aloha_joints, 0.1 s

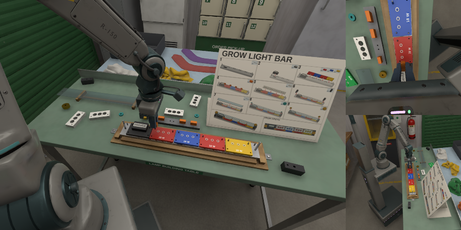R joints 5 20 -61 134 28 40 43, 237 -292 85, 1 0 -100, -77 64 -1, 11. Torso joints 495. Base. Camera -132 -162 509, 62 -35 -71, -48 -88 1
[0.088, 0.344, -1.062, 2.337, 0.494, 0.690, 0.742, 0.10, 0.495, 0.000, 0.000, 0.000]

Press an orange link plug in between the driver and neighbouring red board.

[0.060, 0.323, -1.061, 2.410, 0.498, 0.632, 0.748, 0.00, 0.495, 0.000, 0.000, 0.000]
